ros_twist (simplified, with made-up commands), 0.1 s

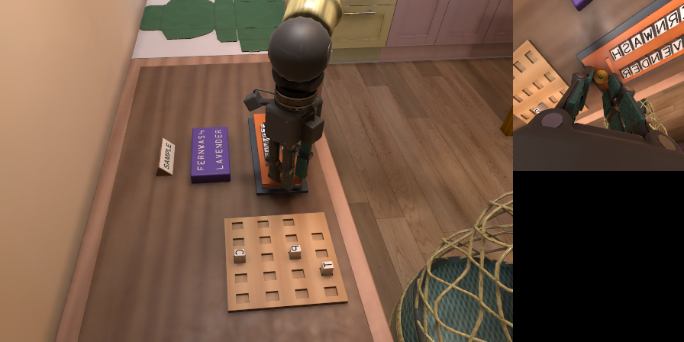R 654 93 60, 1 0 -100, -56 -83 -1, 27. Camera 630 606 555, 11 -71 -70, -99 -16 1

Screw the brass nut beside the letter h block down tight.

twist: {linear: {x: -0.006, y: -0.025, z: -0.001}, angular: {x: 0.00, y: 0.00, z: 1.93}}
gripper: {position: 0.027}
